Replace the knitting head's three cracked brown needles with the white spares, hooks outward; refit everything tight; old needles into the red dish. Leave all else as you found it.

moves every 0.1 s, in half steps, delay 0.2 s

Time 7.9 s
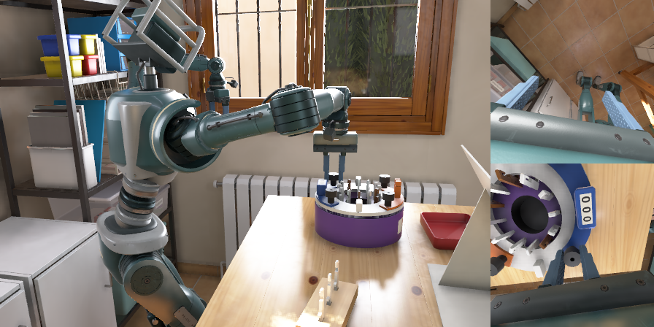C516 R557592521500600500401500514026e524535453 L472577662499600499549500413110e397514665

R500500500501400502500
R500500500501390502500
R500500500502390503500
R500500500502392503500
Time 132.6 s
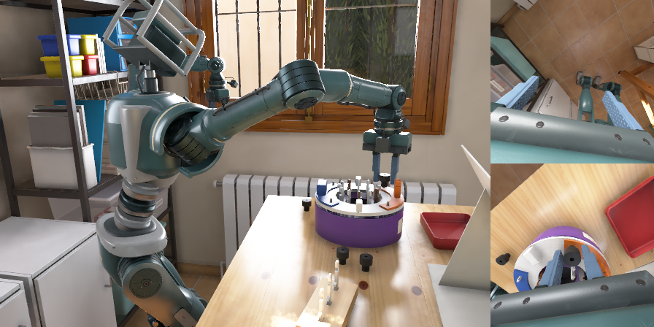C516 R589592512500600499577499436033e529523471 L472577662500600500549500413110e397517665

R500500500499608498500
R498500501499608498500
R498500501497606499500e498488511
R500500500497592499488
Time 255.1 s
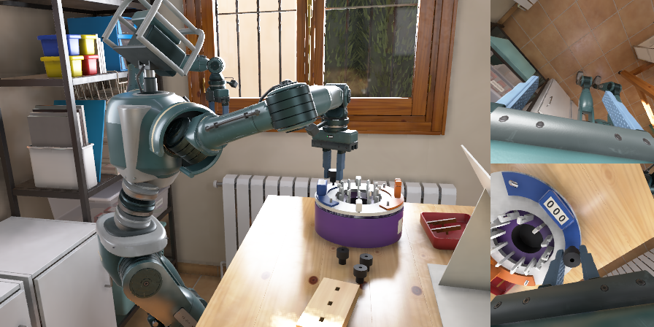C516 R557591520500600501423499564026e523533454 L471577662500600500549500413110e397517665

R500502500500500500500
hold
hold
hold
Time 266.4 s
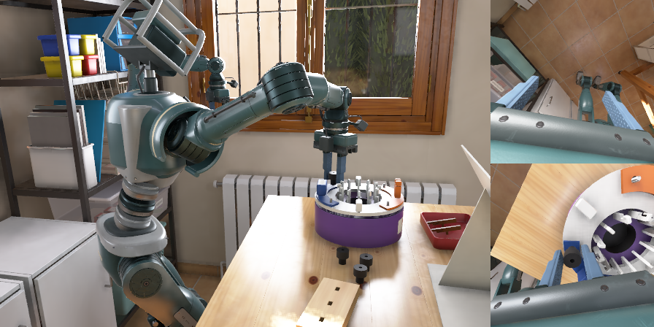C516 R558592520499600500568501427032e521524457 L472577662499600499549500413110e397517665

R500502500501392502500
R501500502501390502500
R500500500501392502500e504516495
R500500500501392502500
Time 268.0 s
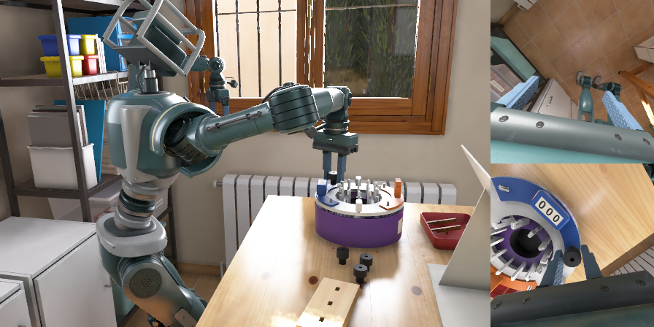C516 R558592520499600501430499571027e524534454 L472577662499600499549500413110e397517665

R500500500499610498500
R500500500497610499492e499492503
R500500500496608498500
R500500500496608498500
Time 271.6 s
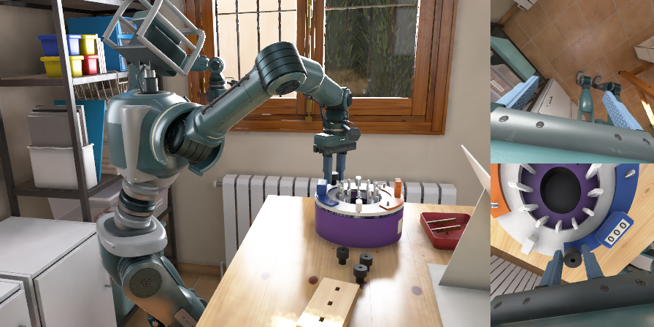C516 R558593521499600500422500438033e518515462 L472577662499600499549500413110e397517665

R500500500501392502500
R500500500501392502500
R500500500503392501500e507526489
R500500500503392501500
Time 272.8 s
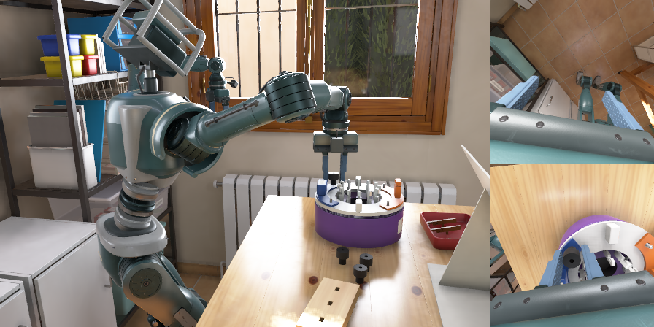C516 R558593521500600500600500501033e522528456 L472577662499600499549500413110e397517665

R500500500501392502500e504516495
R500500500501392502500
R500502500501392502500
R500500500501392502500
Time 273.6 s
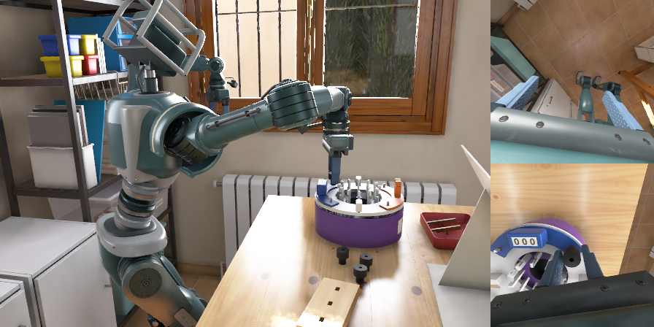C516 R558593520499600501492499600033e523532454 L472577662499600499549500413110e397517665

R500500500501406502488
R500500500501484502500e502506499
R500500500500566500500
R500500500499602498500
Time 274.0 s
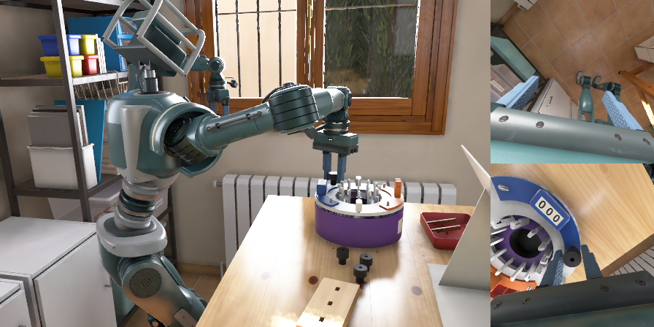C516 R558593520499600501430499571027e524534454 L472577662499600499549500413110e397517665

R500500500499608498500
R500500500496610498492e499494503
R500500500496610498500
R500500500496608498500
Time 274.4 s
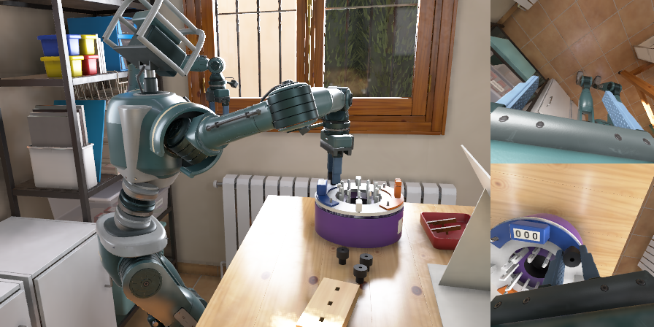C516 R558593520499600502486498599026e523533454 L472577662499600500549500413110e397517665

R500500500496608498500
R501500502496608498500e502490506
R501500502497608499500
R501500502497608499500
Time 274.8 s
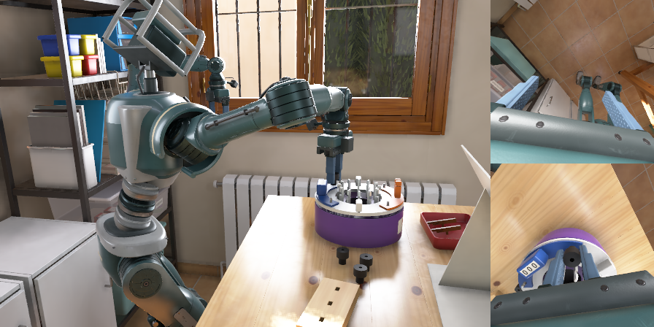C516 R558593520499600502572499570026e523531454 L472577662499600500549500413110e397517665

R501500502497608499500
R501500502497608499500e498486508
R501500502497610499500
R501500502497610499500
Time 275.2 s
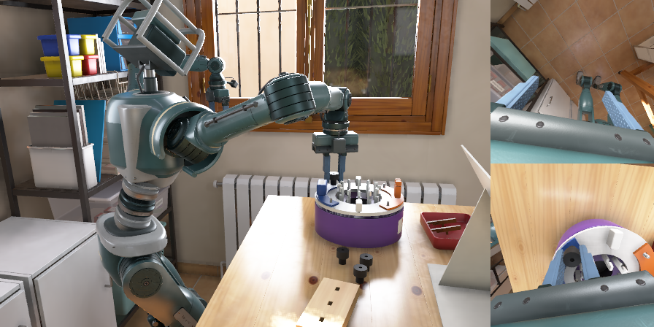C516 R557593520499600502600501495026e522529455 L472577662499600500549500413110e397516665

R501500502497608499500e499484510
R503500501496608498500
R503500501496608498500
R503500501496608498500e498482511
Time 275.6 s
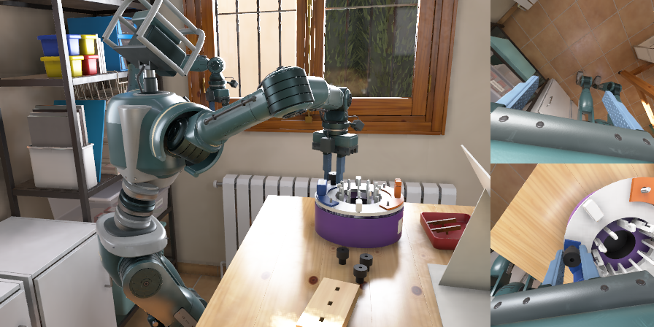C516 R557593520499600501564502423026e521526456 L472576662500600500549500413110e397517665

R503500501496608498500
R503500501496610498500
R503500501494610499500
R503500501494608499500e496476517
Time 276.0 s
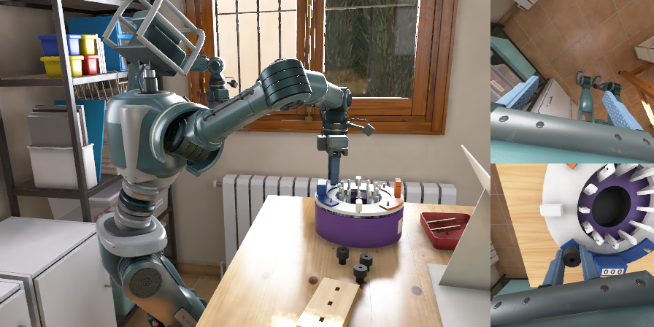C516 R557593521499600502487502401026e520522457 L472577662499600500549500413110e397517665

R503500501494608499500
R502500499494608499500
R502500499496608500500
R502500499496608500500e492472524
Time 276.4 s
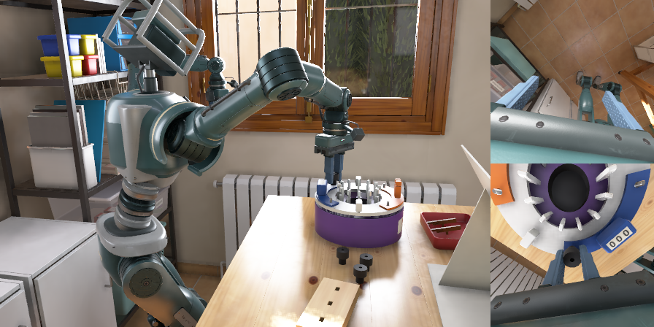C516 R557593521499600502418500442026e519517460 L472577662499600500549500413110e397516665

R502500499496602500500
R502500499496562500500
R502500499498522501500
hold
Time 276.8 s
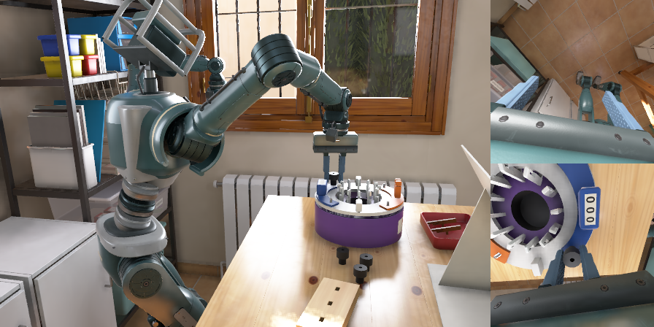C516 R558593521499600501401499514026e516511464 L472577662499600499549500413110e397517665

hold
R500500500500454500510
R500500500501408502507
R500500500500392504500e515534479
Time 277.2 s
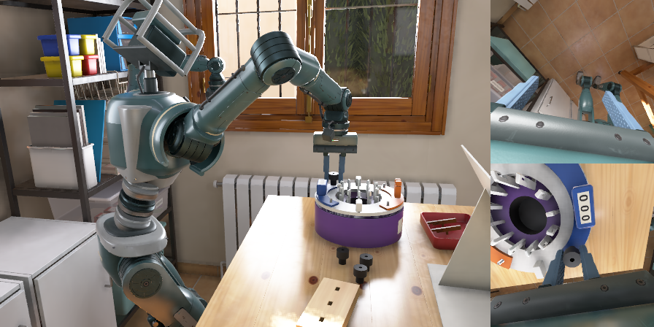C516 R558593521499600501402499519026e516510465 L472577662500600499549500413110e397517665

R502500499501390502500
R500500500503390501500
R500500500501392502500
R500500500501392502500
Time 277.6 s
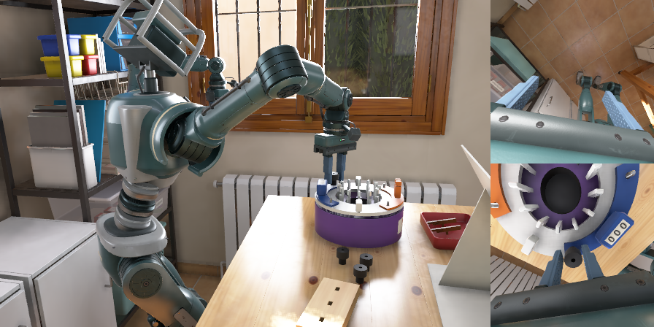C516 R558593520499600500416499446033e519516461 L472577662499600499549500413110e397517665

R500502500501392502500e509526487
R500500500501392502500
R500500500501392502500
R500500500503392501500
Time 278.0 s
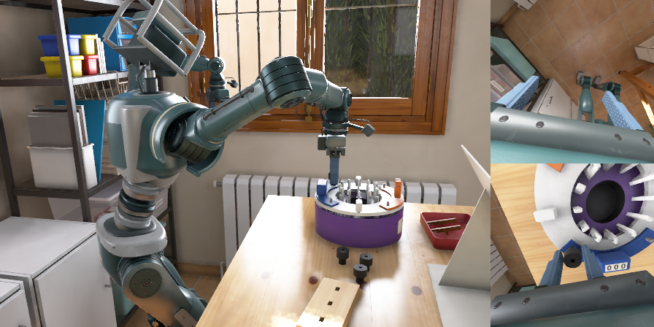C516 R558593521499600500483500402033e520521458 L472577662499600499549500413110e397517665

R500500500503392501500
R500500500501392502500e507520493
R500500500501392502500
R500502500501392502500
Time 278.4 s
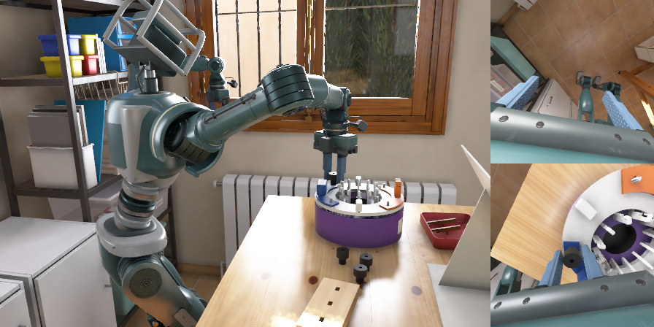C516 R558593520500600500568501427033e521525457 L472577662499600499549500413110e397517665

R500500500501392502500
R500500500501392502500e504516495
R500500500501392502500
R500500500501392502500
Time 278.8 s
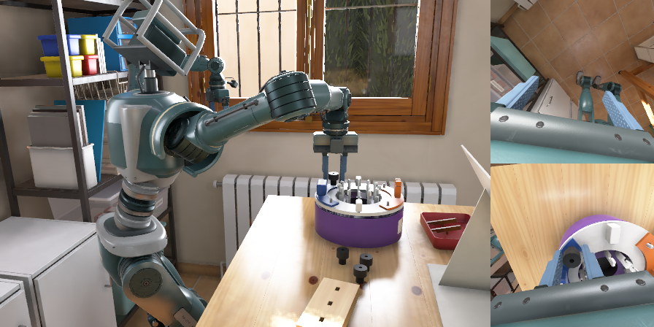C516 R558593520500600500600500501033e522528456 L472577662499600499549500413110e397517665

R501500502501390502500
R500500500501390502500e503512498
R500500500502392503500
R500500500502392503500
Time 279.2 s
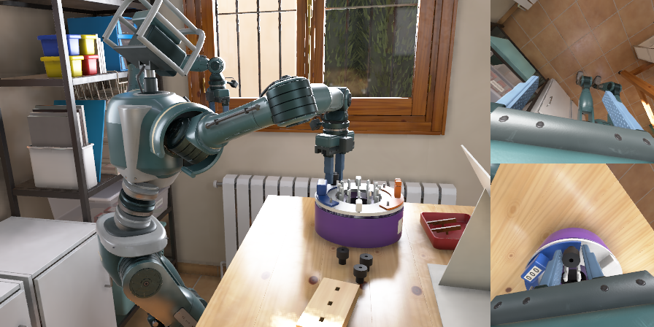C516 R558593521500600500567500574033e523530455 L472577662499600499549500413110e397517665

R500500500501392502500e503512498
R500500500501392502500
R500500500501392502500
R500500500501392502500
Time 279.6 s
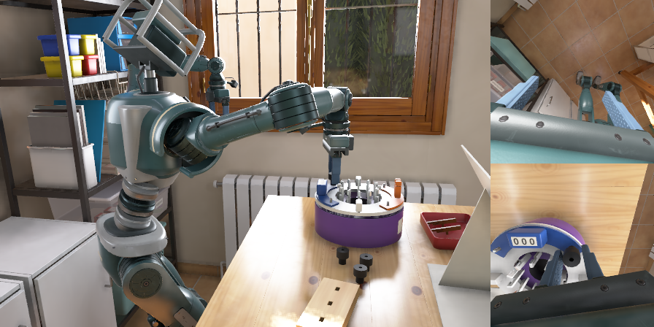C516 R558593521499600501491499600033e524533454 L472577662499600499549500413110e397517665

R500500500501406502488
R500500500500482500500e501506497
R500500500499566498500
R500502500499602498500
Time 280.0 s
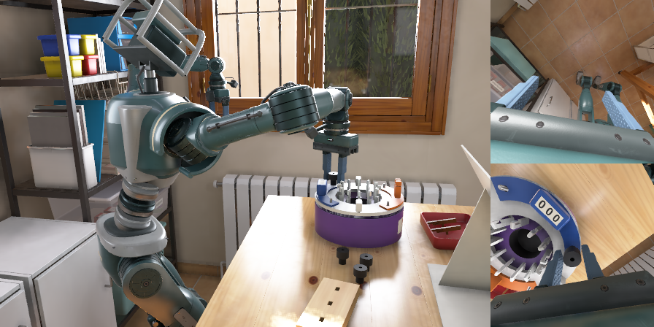C516 R558593520499600500430499571033e524534454 L472577662499600499549500413110e397517665

R500500500499608498500
R500500500499608498500e497494499
R498500501499608498500
R498500501498608497500
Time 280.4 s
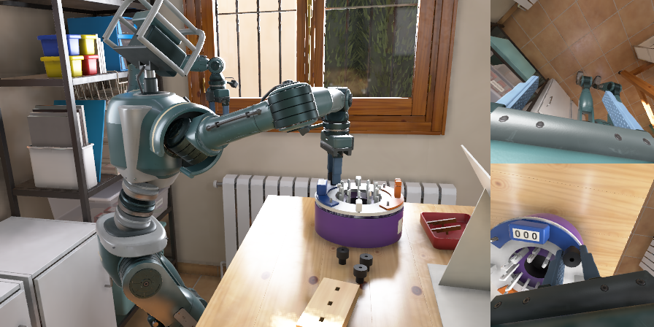C516 R558593520499600501497499600026e524533454 L472577662499600499549500413110e397517665

R498500501496608498493e499492503
R499500503497610499500
R499500503497610499500
R499500503497608499504
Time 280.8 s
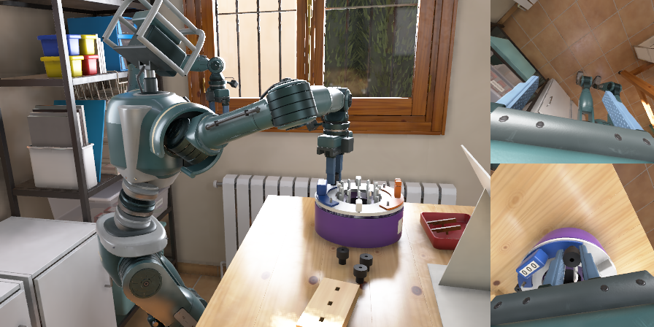C516 R558593520499600501571500570026e523532454 L472576662499600500549500413110e397517665

R501500502497608499500e499490506
R501500502497608499500
R502500503497608499500
R502500503497608499500e498484508
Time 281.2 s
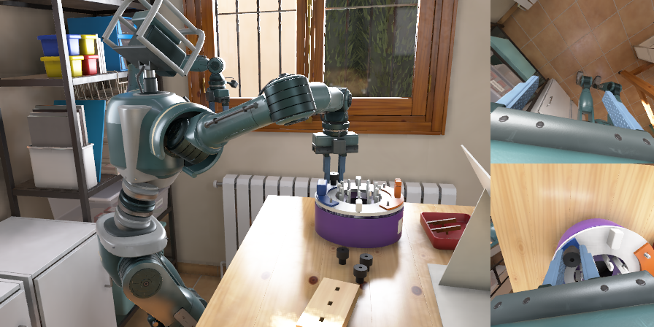C516 R557593520499600501600501495026e522529455 L472577662499600499549500413110e397517665

R502500503497608499500
R504500502496608498500
R504500502498608497500e497484507
R504500502498610497500
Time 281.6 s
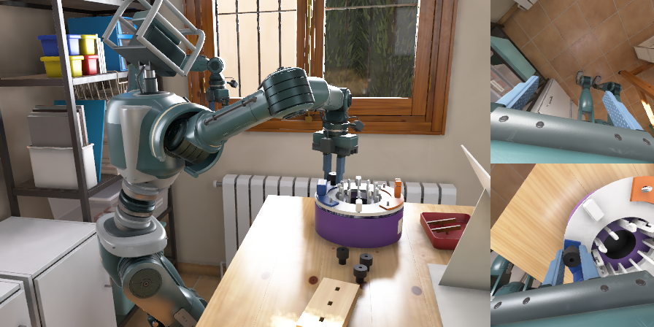C516 R557593520499600501572502430026e522526456 L472577662500600500549500413110e397517665

R504500502498610497500
R506500501495608496500e495480510
R504500500495608496500
R504500500496608498500
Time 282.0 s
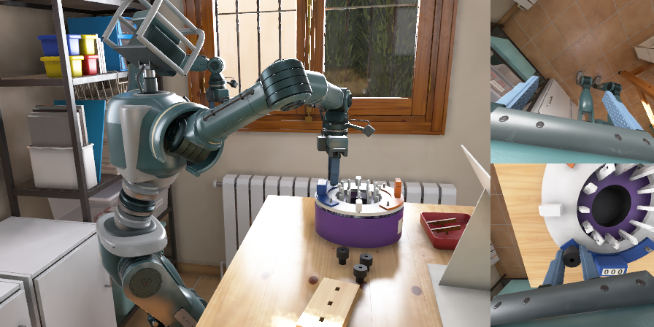C516 R557593521498600502487501401026e520522457 L472577662500600500549500413110e397517665

R504500500496608498500
R503500498494608499500e493472519
R502500499494608499500
R502500499496608500500
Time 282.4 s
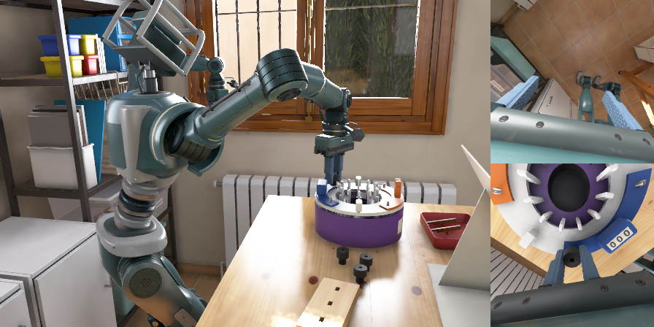C516 R557593521499600502418500442026e519518460 L471577662500600499549500413110e397517665

R502500499496602500500
R502500499496564500500e497484514
R502498499498522501500
hold
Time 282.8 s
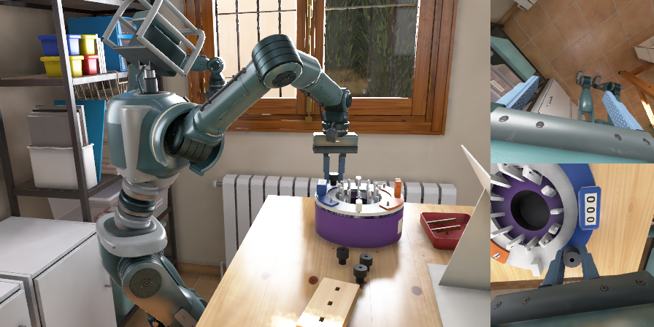C516 R558593521499600501401499514026e517511464 L472577662500600499549500413110e397517665

hold
R502498499501454502510
R502498499501406502507
R502500499501390502500
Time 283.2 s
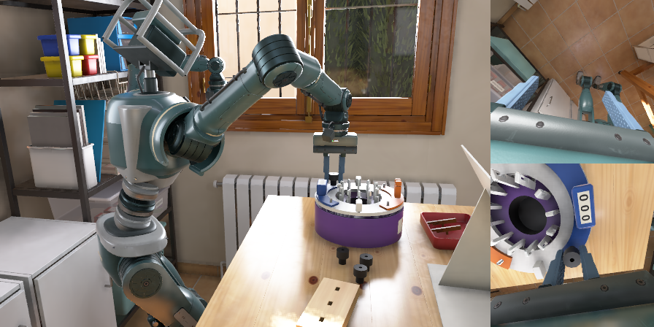C516 R558593521499600501401499514025e517511464 L472577663499600499549500413110e397517665

R499502498499390503500
R498500501501390502500
R500500500501392502500e511530484
R500500500501392502500
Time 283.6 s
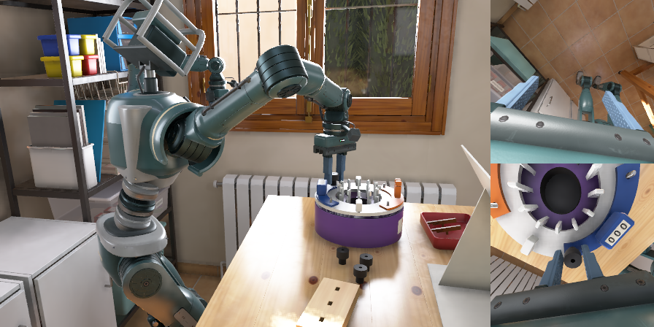C516 R558593520499600500422499437032e519516461 L472577662499600499549500413110e397517665

R500500500502390503500
R500500500501390502500
R500500500501392502500
R500500500501392502500e506522491
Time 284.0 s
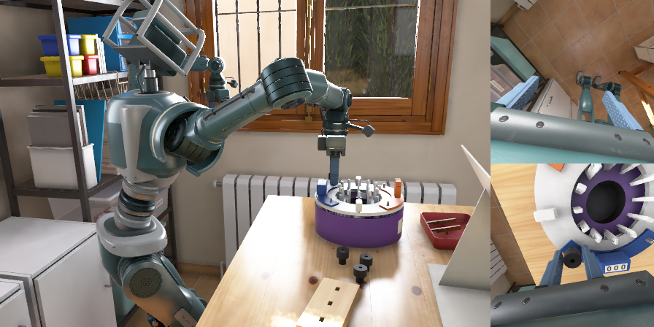C516 R558593520499600500494500400032e521522458 L472577662499600499549500413110e397517665

R500500500503392501500
R500500500501392502500
R500500500501390502500
R500500500501390502500e506520494
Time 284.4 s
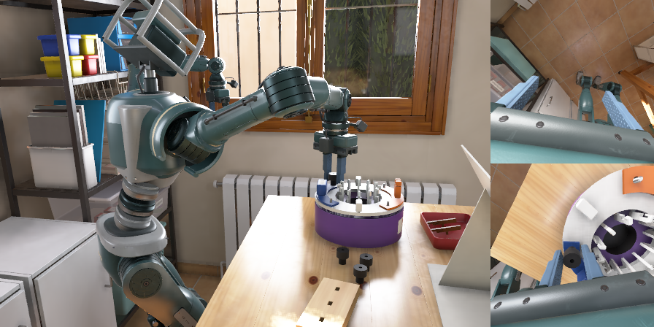C516 R558593520500600500569501428032e522526456 L472577662499600499549500413110e397517665

R500500500502390503500
R500500500502392503500
R501500502501392502500
R501500502503392501500
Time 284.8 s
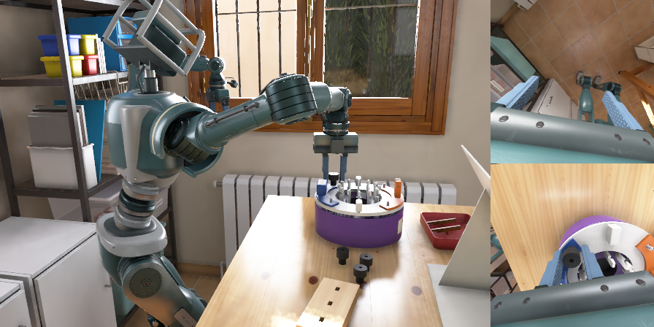C516 R558593520499600500600501503032e523529455 L472577662499600499549500413110e397517665

R500500500501406502488
R499500498500482500500e502506499
R501500502499566498500
R501500502499604498500
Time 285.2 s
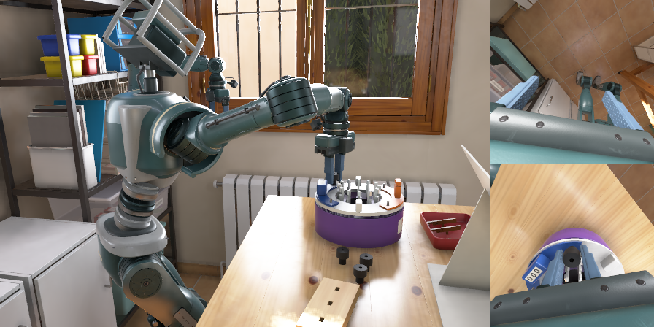C516 R557593520499600500575500566027e523531455 L472577662500600500549500413110e397517665

R501500502499610498500e497490502
R501500502499610498492
R503500501498610497500
R503500501496610498500e499488506
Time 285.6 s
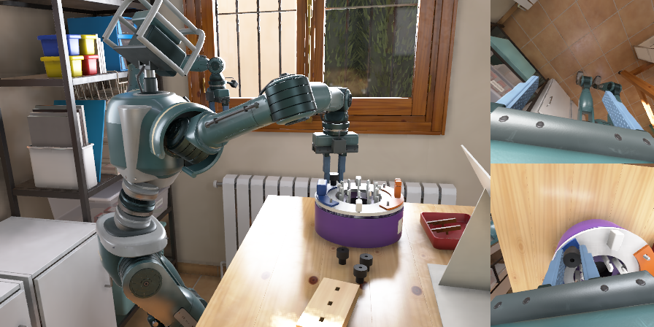C516 R557593520499600501600501497026e523529455 L472577662499600500549500413110e397517665

R503500501496610498500
R503500501498610497500
R503500501498610497500
R503500501496610498500
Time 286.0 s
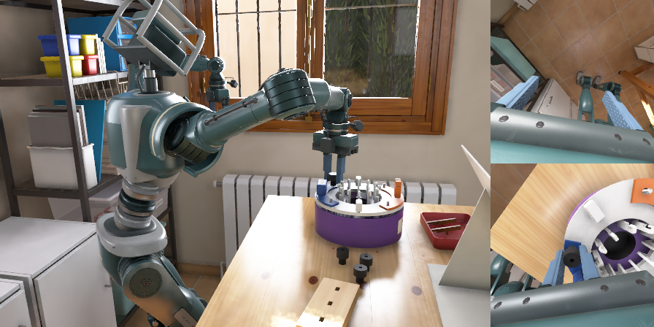C516 R557593520498600501565502424026e522527456 L472577662500600500549500413110e397517665

R503500501496608498500e496482509
R503500501496588498500
R503500501496566498500
R502500499496556498500
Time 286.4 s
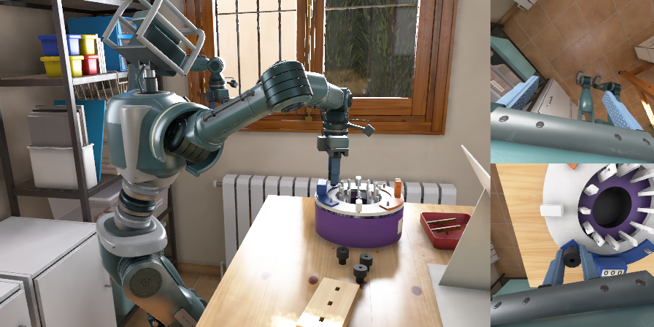C516 R557593520498600502490502400026e521523457 L472577662499600500549500413110e397517665

R502500499494554499500
R502500499494554499500
R502500499497554499500e499490510
R502500499497554499500
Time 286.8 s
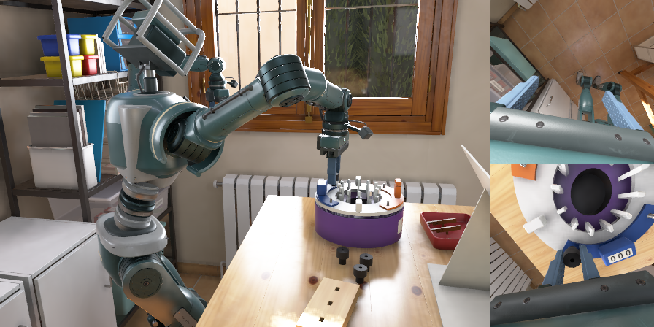C516 R557593521499600502454501411026e520520458 L472577662499600500549500413110e397517665

R502500499496556500500
R502500499496556500500
R502500499496554500500
R502500499497554499500e499488510
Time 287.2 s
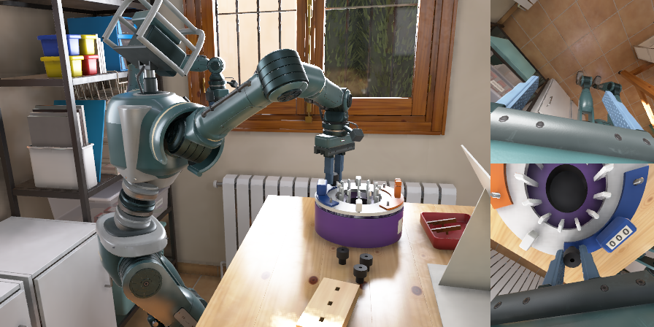C516 R557593521499600502419500441026e519518460 L472577662500600499549500413110e397517665

R500500500497552499500
R500500500497540499500
R500500500498526501500
R500500500498520501500
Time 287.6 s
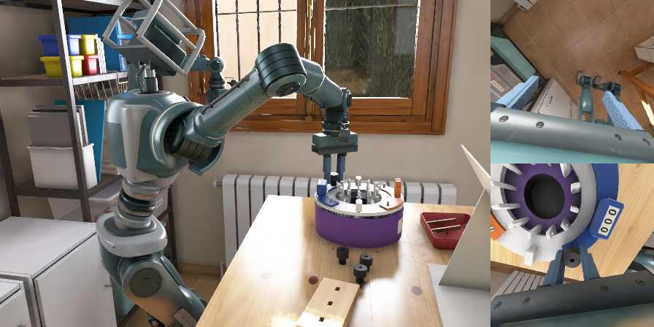C516 R557593521499600501403500476026e518515461 L472577662499600500549500413110e397516665

R500500500500492500500
hold
hold
hold
